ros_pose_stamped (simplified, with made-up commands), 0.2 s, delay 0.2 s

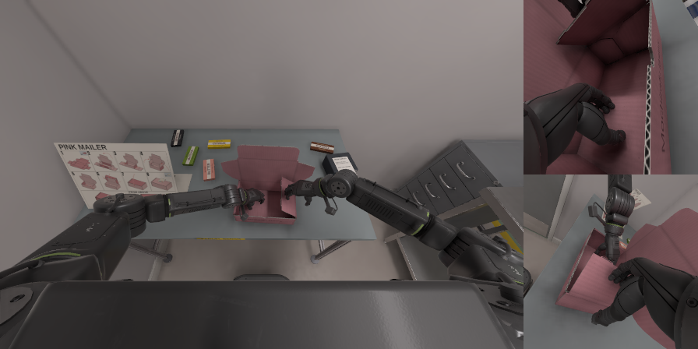R 414 -136 127, 2 5 -100, 36 93 5, 62, tips 12 1 105, 17 74 105, 3 77 105, -10 78 102, -23 79 90. L 445 25 15, 0 0 -100, -59 81 0, 40, tips 12 -13 105, 18 -66 106, 3 -66 105, -11 -66 102, -23 -68 92. Base. Head 0 56. Camera 122 -1 735, 56 0 -83, 0 -100 0
right_pose: {position: {x: 0.4136, y: -0.1361, z: 0.1268}, orientation: {x: 0.183, y: 0.983, z: 0.024, w: 0.006}}
right_gripper: {position: 0.0620}
right_thumb: {thumb_x: 0.0123, thumb_y: 0.0010, thumb_z: 0.1049}
right_index: {index_x: 0.0173, index_y: 0.0737, index_z: 0.1050}
right_middle: {middle_x: 0.0033, middle_y: 0.0775, middle_z: 0.1055}
right_ring: {ring_x: -0.0104, ring_y: 0.0778, ring_z: 0.1022}
right_little: {little_x: -0.0233, little_y: 0.0793, little_z: 0.0901}
left_pose: {position: {x: 0.4454, y: 0.0254, z: 0.0153}, orientation: {x: -0.312, y: 0.950, z: 0.001, w: 0.003}}
left_gripper: {position: 0.0402}
left_thumb: {thumb_x: 0.0125, thumb_y: -0.0127, thumb_z: 0.1046}
left_index: {index_x: 0.0176, index_y: -0.0655, index_z: 0.1056}
left_middle: {middle_x: 0.0035, middle_y: -0.0656, middle_z: 0.1055}
left_ring: {ring_x: -0.0105, ring_y: -0.0662, ring_z: 0.1021}
left_little: {little_x: -0.0232, little_y: -0.0678, little_z: 0.0916}
base: {forward: 0.0000, left: 0.0000, turn_left: 0.000}
head: {pan: -0.001, tilt: 0.976}

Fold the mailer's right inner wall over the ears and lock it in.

right_pose: {position: {x: 0.4208, y: -0.1188, z: 0.1004}, orientation: {x: 0.104, y: 0.994, z: 0.024, w: 0.002}}
right_gripper: {position: 0.0651}
right_thumb: {thumb_x: 0.0124, thumb_y: 0.0007, thumb_z: 0.1049}
right_index: {index_x: 0.0182, index_y: 0.0795, index_z: 0.1050}
right_middle: {middle_x: 0.0033, middle_y: 0.0776, middle_z: 0.1055}
right_ring: {ring_x: -0.0104, ring_y: 0.0778, ring_z: 0.1023}
right_little: {little_x: -0.0233, little_y: 0.0795, little_z: 0.0903}
left_pose: {position: {x: 0.4447, y: 0.0265, z: 0.0095}, orientation: {x: -0.312, y: 0.950, z: 0.008, w: 0.000}}
left_gripper: {position: 0.0439}
left_thumb: {thumb_x: 0.0124, thumb_y: -0.0131, thumb_z: 0.1046}
left_index: {index_x: 0.0177, index_y: -0.0714, index_z: 0.1061}
left_middle: {middle_x: 0.0034, middle_y: -0.0678, middle_z: 0.1070}
left_ring: {ring_x: -0.0105, ring_y: -0.0663, ring_z: 0.1021}
left_little: {little_x: -0.0231, little_y: -0.0677, little_z: 0.0916}
base: {forward: -0.0001, left: 0.0000, turn_left: 0.000}
